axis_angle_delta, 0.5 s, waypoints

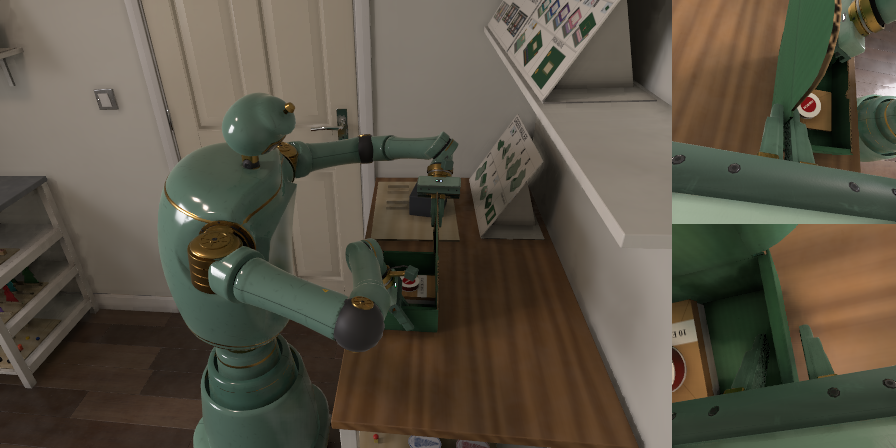R 470 -68 35, 49 0 -87, 0 -100 0, 34. L 537 142 187, -6 -70 -71, -100 8 0, 4. Base. Camera 485 -972 845, -16 85 -51, 99 15 -7

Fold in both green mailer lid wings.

right position: -0.7 -2.7 8.3; rotation: 0.15 0.22 0.96 12.3; gripper: 3.0
left position: 0.0 0.0 0.0; gripper: 0.0
base: 0.0 0.0 0.0
